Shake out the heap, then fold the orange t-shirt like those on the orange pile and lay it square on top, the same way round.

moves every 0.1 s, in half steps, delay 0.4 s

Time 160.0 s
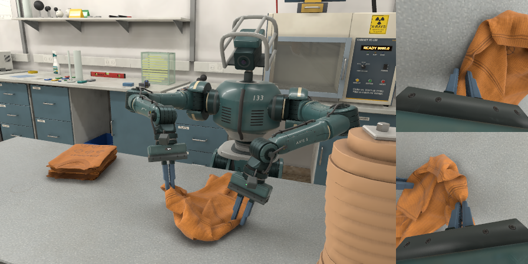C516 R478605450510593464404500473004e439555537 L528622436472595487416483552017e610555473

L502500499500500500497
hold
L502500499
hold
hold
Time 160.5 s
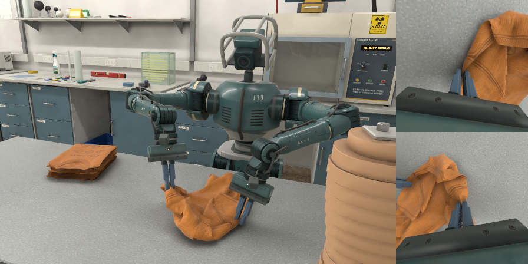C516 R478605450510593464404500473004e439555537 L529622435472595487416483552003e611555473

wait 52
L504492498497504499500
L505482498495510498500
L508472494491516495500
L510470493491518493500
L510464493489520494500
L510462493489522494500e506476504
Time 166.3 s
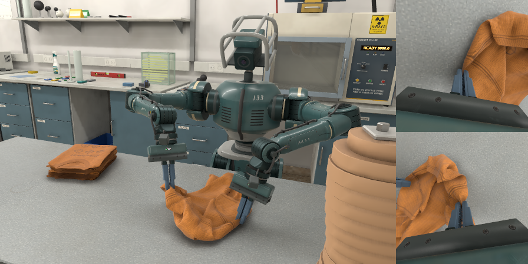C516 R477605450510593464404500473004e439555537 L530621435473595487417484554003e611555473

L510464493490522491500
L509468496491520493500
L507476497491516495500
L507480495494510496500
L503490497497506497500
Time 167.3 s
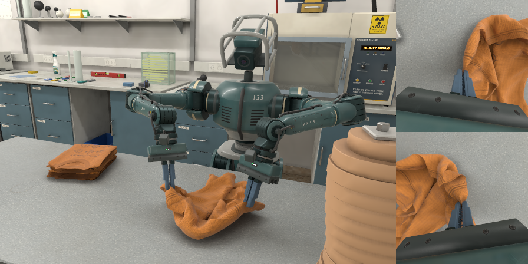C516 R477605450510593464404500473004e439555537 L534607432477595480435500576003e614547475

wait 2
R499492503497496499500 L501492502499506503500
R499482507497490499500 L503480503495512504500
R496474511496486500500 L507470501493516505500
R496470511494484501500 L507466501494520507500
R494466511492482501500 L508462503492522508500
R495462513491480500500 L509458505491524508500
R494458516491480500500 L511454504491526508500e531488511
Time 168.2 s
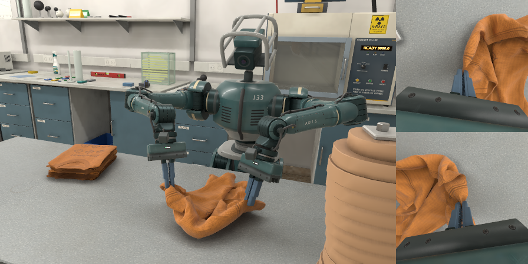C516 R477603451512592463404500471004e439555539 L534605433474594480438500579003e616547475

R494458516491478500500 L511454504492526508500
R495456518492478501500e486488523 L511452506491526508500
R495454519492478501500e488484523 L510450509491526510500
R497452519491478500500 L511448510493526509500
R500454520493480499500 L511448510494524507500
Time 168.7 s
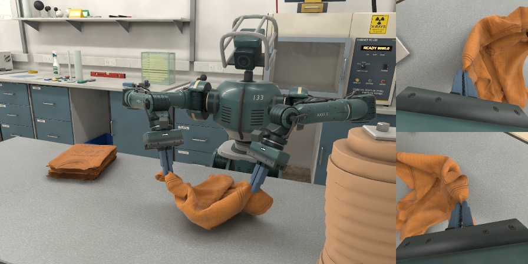C516 R476594454518589459410497456004e435553544 L536595434464591479456502590003e624545477

R501450522493480499500 L510448513492520506500
R503444527491480500500 L513444520492520506500
R505438533489480500500 L515436529492520506500
R508434538489480500500 L519432533494520507500e527484517
R509428542491480500500 L519428538492520508500
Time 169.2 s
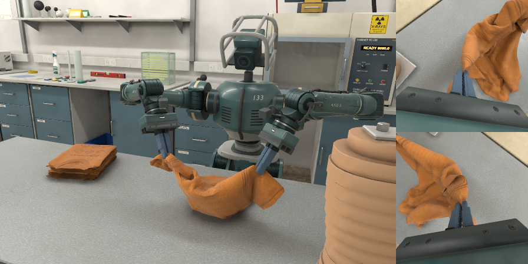C516 R475582459526586456421493440004e431551550 L539582436452586483477506597003e631544480

R511426545492480501500 L520428541492520506500
R513428545492480501500e495478524 L518428542493520505500
R512432543491480500500e496480521 L520432541495518504500
R511436539491482500500e497482519 L519438538495516504500
R509444535493486499500 L515444535495514504500
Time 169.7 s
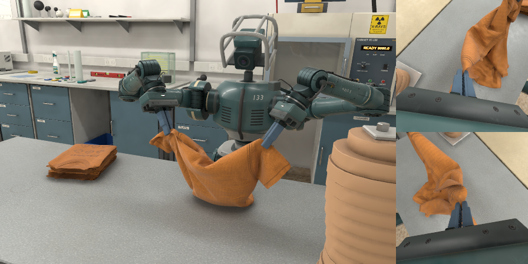C516 R476565467534582454432488427004e429548556 L543565443444582486494513599003e638541483

R508456529496488500500 L512456527495512504500
R505468522496490500500 L509468520497508503500
R503482512 L505482511498504501500
L502494504500502500500
hold
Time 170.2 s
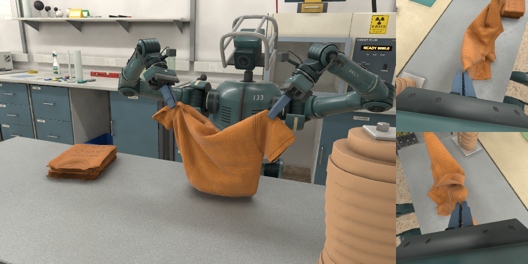C516 R479548478541579454445482419004e428543561 L548548453439579491509518598003e642538487

hold
hold
hold
hold
R500492500e500490500 L500492500e502488504
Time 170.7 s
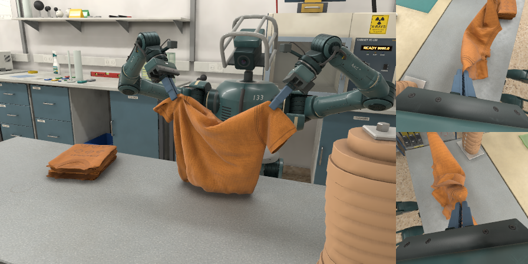C516 R480543481543578454448480417004e428542562 L549543456437578492513520597003e643538488

R500480500e500478500 L500480500e502474504
R500464500e500464500 L500466500e501462502
R500454500e502456499 L500454500e500456500
R500446500e503450497 L500446500e496452500
R500448500e503452497 L500446500e496454500
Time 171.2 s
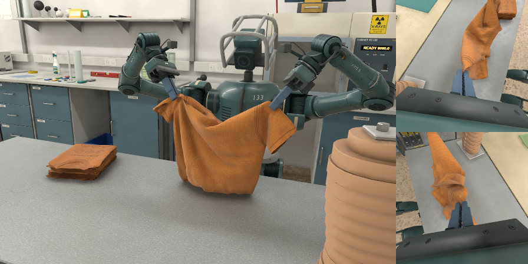C516 R480543481543578454448480417004e428541562 L549543456437578492513519597003e643537488

R500456500e502458499 L500456500e499458498
R500458500e500458500 L500458500e500458500
R500460500e500460500 L500460500e500460500
R500462500e500462500 L501462502e500462500
R500462500e500462500 L500462500e500462500
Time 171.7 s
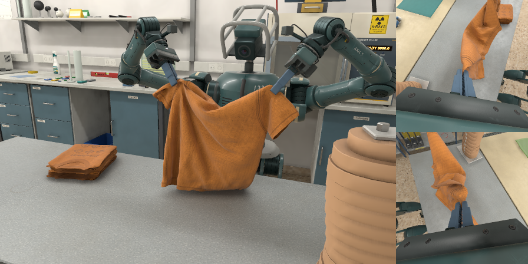C516 R480531481543578454448480417004e428530561 L549531456437578492512520597003e643525488

R500460500e500460500 L500460500e500460500
R500460500e500460500 L500460500e500460500
R500462500e500462500 L501464502e502462499
R500460500e500460500 L500462500e502460499
R500458500e500458500 L500458500e500458500
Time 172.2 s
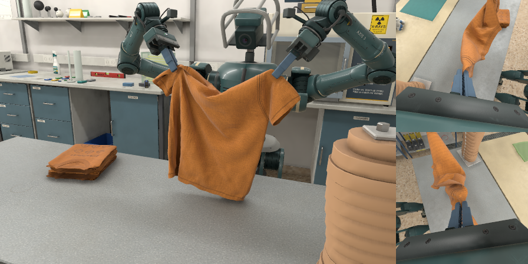C516 R480520481543578454448480417004e428520561 L549520456437578492512520597003e643515488

R500462500e498460501 L500460500e500458500
R500472500e497464503 L500472500e504464500
R500486500 L500486500e504478500
hold
hold
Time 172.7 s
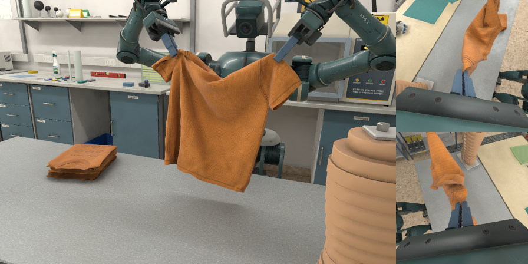C516 R480510481543578454448480417004e428509561 L549510456437578492512520597003e643504488

hold
hold
L500498500
hold
hold
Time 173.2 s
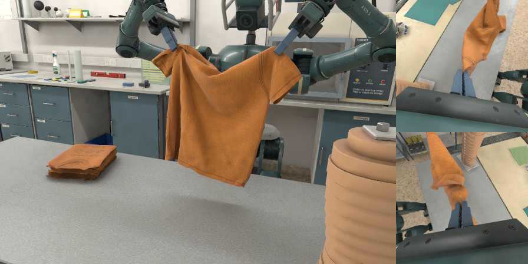C516 R480506481543578454448480417004e428504562 L549506456438578492512520597003e644500488

hold
hold
hold
hold
hold
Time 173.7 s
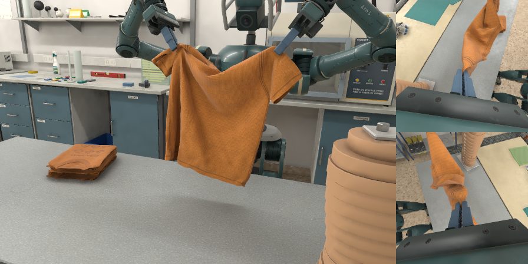C516 R480506481543578454448480417004e428504562 L549506456437578492512520597003e643499488

hold
hold
hold
hold
R496498502501498502500 L504500498500502500500
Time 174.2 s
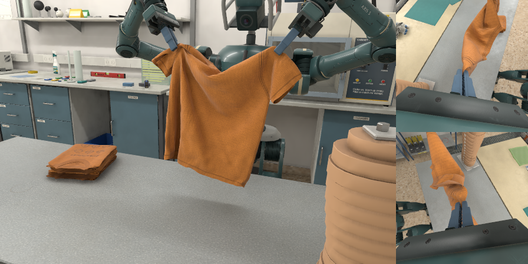C516 R480506481543578454448480417004e428504562 L549506456437578492512520597003e643499488

R493498503501496502500 L505498498499504498500
R491498504503494501500 L509498496501504497500
R487498506502494499500 L512498497501506497500
R487498506502494499500 L514500496502506499500
R489498505503494501500 L514500496502506499500
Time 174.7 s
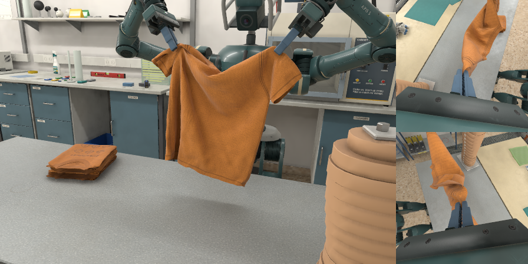C516 R480506481543578455448480417004e428504562 L550506456437578493513520597003e643500488

R491498504 L511500495501506497500
R492500501503496501500 L507500497501504497500
R495500502
hold
hold
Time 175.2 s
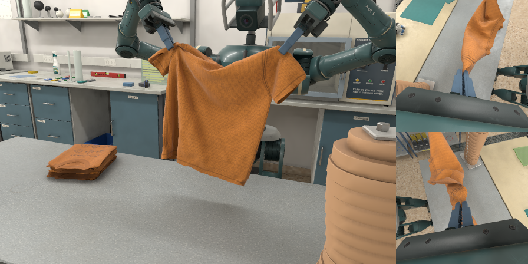C516 R477506482545579458453482414004e428504562 L553506455438579496518518597003e644500488

hold
hold
hold
hold
hold
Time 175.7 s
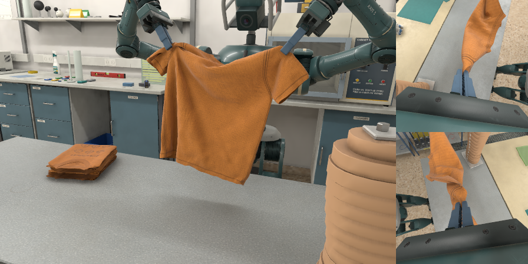C516 R476506483546580460454483413004e428504562 L553506455439579498520518596003e643500488

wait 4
R496470502 L505470498
R493440503 L507440497
R493418503 L508416499
R495432502 L506430499
R496536502e487518515 L504536498e517514504
R497634499e457568543 L501636497e555562506
R499558498e482530519 L501558497e523526503
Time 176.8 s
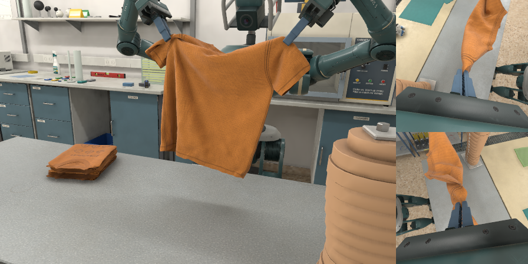C516 R475498483546580460454483413004e429502560 L554498454439579498520518596003e641498488

R500402500e530448474 L500402500e461452500
R502434505e519466483 L501432506e478468499
R502590504e474548526 L502590504e533542501
R498580495 L499582494e529538501
R498424496 L498426495e470462500
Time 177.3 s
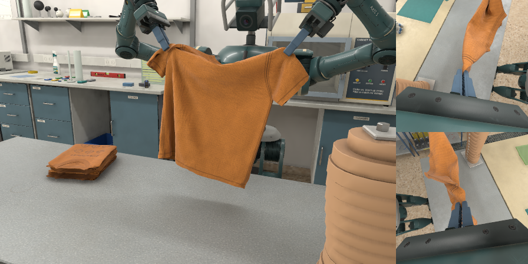C516 R474502482546579460454483413004e427505563 L555502453439579498520518596003e644501488

R503396507 L501396508
R504524509 L504524509
R497598497 L501598497
R497564493 L497564493
R501512502 L501512502
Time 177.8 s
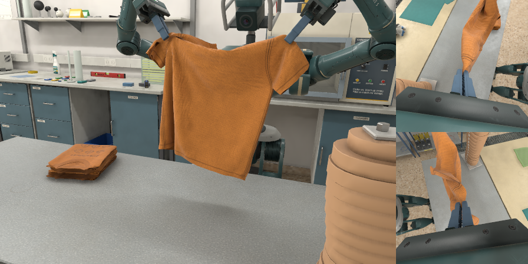C516 R474494483546579460454483413004e430501560 L555494453439579498520518596003e641497488

hold
hold
hold
hold
hold
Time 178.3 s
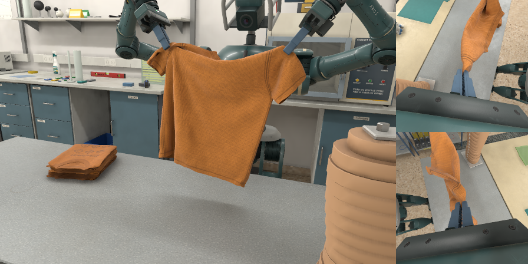C516 R475505484546579460454482413004e427505562 L555506454439579498520518596003e644501488

hold
hold
hold
hold
hold
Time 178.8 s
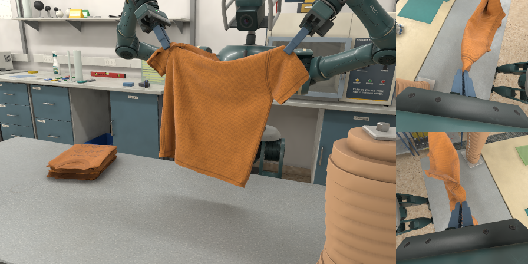C516 R474506483546579460454483413004e427505562 L555506454439579498520518596003e644501488

hold
hold
hold
hold
hold
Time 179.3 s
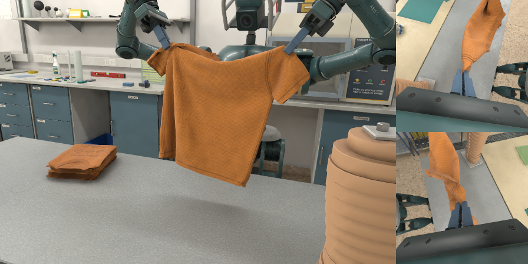C516 R474506483546579460454483413004e427505562 L555506454439579498520518596003e644501488

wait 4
R493500488496500502500 L494502485498500501500
R485500471495500502500 L486502469496500502500
R481502456492500501500 L478504455493500503500
R477504447492500501500 L475504448490500502500e473494488
R472504440489500505500e513496475 L474504440490500502500e468492486
R469504433489500505500e516494471 L471502434489500505500e462496482
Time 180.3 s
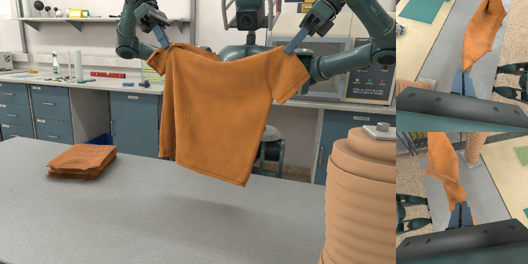C516 R473506482545579459454481413004e427505562 L554506452439579497520519596003e644501488

R466502427486500504500e518496466 L469504429489500505500e456500480
R466504423486500504500e523500462 L465504426487500506500e452500480
R465506424487500506500e524500459 L465506424486500504500e448500481
R465506424487500506500e528500459 L466506423486500504500
R465504426485502505500 L467506425485500506500
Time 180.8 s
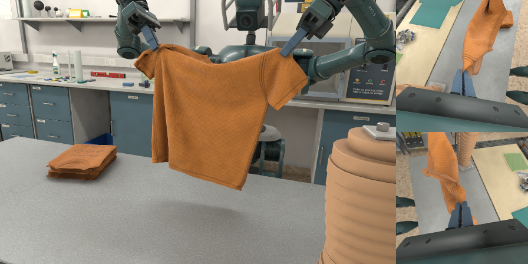C516 R466507467543577453455473415004e430505555 L548507437436577491519527594003e635500484

R466506427485502505500 L468506427485498506500
R469506433485500506500 L469506433487498506500
R473508438487500506500 L471508438486500504500
R477508447486500504500 L478510449486500504500
R482510458486500504500 L482510458486498504500
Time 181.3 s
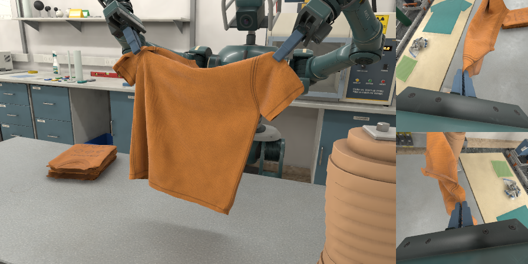C516 R457508447540572444456461419004e437505544 L539508417433572483518539590003e621501478

R485510470489502505500 L486510469489498505500
R491512480491502504500 L489514481491500504500
R497522493 L497524493496500500500
R500536504503502501500 L502534504501498497500e521508497
R503552512506502499500 L505550511505498496500
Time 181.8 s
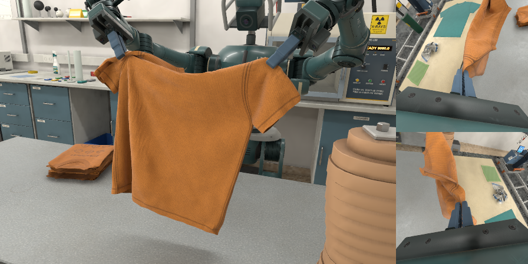C516 R451511433538567436458451424004e446505535 L532511403431567474516549586003e608503476

R506562515506500499500e470526522 L505560515505498496500
R505570517507500501500 L507570516507498495500
R507568521509502500500 L507568521507498495500
R510568528509500500500 L510568528507500495500
R512566538509500500500 L514566537507500495500
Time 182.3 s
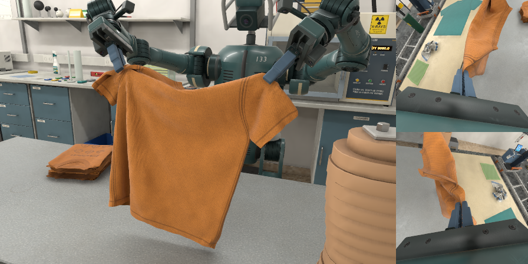C516 R451520433536568435458450424004e442510536 L532520403432568473516550585003e611506475

R517566549508500499500 L519566548507500495500e554518509
R522568560508498499500 L522568560508502494500e558514514
R524572570511498500500 L524570570508502494500
R527572576511498500500 L527572578508502494500
R529572581511498500500e470520561 L530572583508502494500
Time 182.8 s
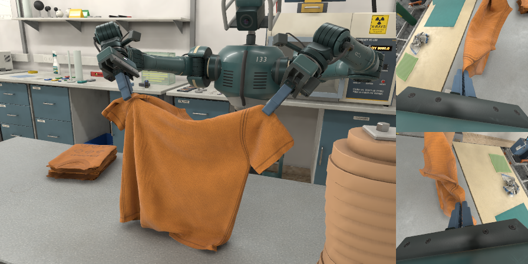C516 R453538440535572440457456421004e435518543 L534538410435572477517544588003e621514475

R531570585511498500500e472514565 L531570585508502494500
R529568588511498500500 L531568585508500494500
R529566586511498500500 L531566585508500494500
R528564579511498500500 L528562579508502494500e538510523
R528562573511500500500 L527560576508502494500e530508519
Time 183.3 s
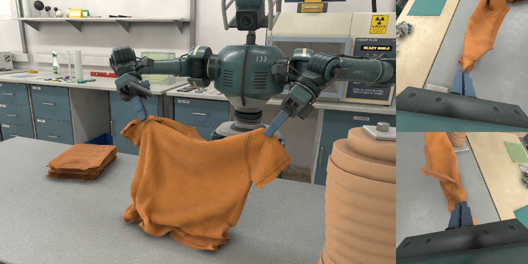C516 R460557459536577447458463417004e425526559 L541557430439577482520537591003e637519479

R527558571508500499500 L526558574508502494500e531508521
R525556572509498500500 L528558573506502493500
R524554575509498500500 L528554573506502493500
R527550576509498500500e496500545 L527550576507500495500
R528552579509498500500 L527550578508500494500
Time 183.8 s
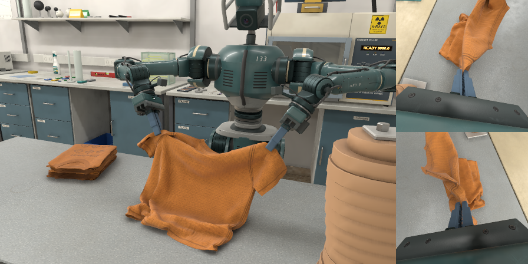C516 R468573480536581454458470414004e421529574 L549573451443581488522529593003e649522486

R528550579509498500500 L528550579506502493500
R527550578509500500500 L529550577506502493500
R526546574509500500500 L528548573507502495500
R523544568509498500500 L525546568507500495500
R520546561507498501500 L521544563507500495500
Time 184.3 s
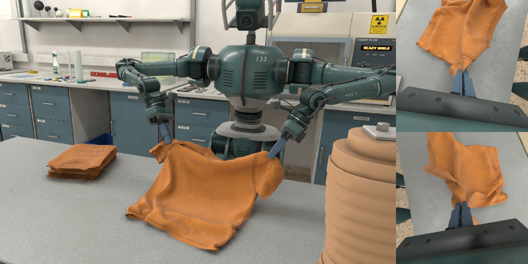C516 R475587500536584460459476412004e420532586 L556587471447585493524523594003e656526492

R519544553507498501500 L519542553505502496500
R517542543506500499500 L515542544505502496500
R512542532506500499500 L512542532505502496500
R506542519506500499500 L507542521505500496500
R503542507505498502500 L502542510502500495500
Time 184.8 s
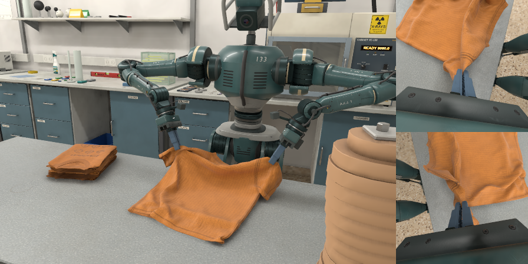C516 R481599518536587466460482410004e420533596 L563599489451587497526517595003e661530497

R503542501503500503500 L499542503500500496500
R501540497502500504500 L499540498500500496500e485512485
R501538497502500504500 L499538498e483510486
R499532498 L497532497498500496500
R500524500501500502500 L497526499
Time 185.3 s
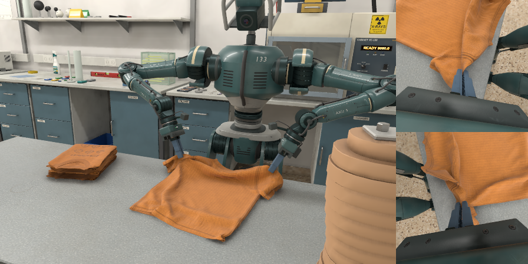C516 R484610524535589471461486409004e420536596 L565610495454589500527514595003e661535496

R500512500
R502504499 L500504500
hold
hold
hold
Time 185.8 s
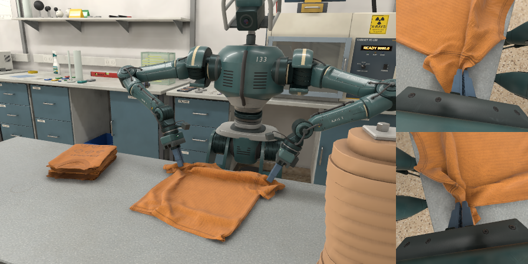C516 R484618524533590471461486409004e421540592 L564619495457590500527514595003e656538493

hold
R500500500500502500510 L500500500500500500509
R500500500500502500507 L500498500
hold
hold
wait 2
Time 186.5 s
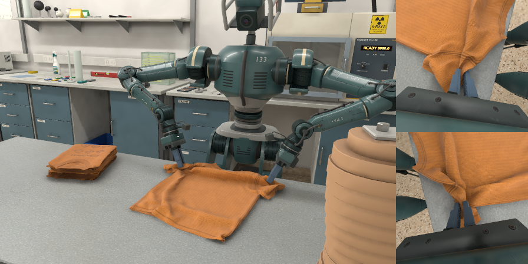C516 R484619524533590471460486410013e421540592 L564619495457590500527514595012e656538493

R500498500500498500511 L500500500500500500511
Re498490495
L500498500
hold
R500500500500500500511 L500498500500500500511
R500498500
R498490501500500500506 L502492499500500500505
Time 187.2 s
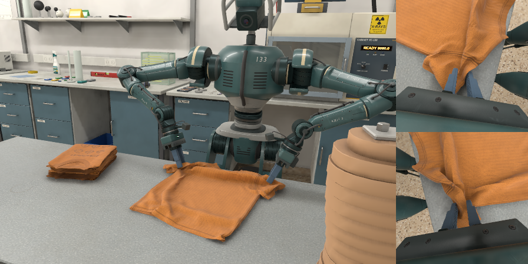C516 R484618524533590471460485409022e420539591 L564619495457590500527514595023e656538493

R496480502 L504482498
R493468503500500500504 L508468499500500500504
R491456504 L510456498
R487448506500500500504 L513448494500500500504
R485446506 L515446494
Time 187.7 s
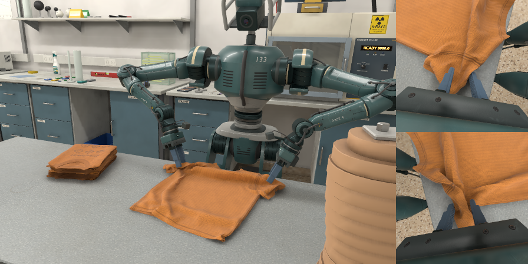C516 R484616524533590471461486409036e420538592 L565617495457590500527514595036e657537494

R484450507503502501500 L515450495500498500500
R480456509503506501500 L520456496501494497500
R476460515505512502500 L525460493502488495500
R468462521510518502500 L527460492505482491500
R464460527513522505500 L532460493506478489500
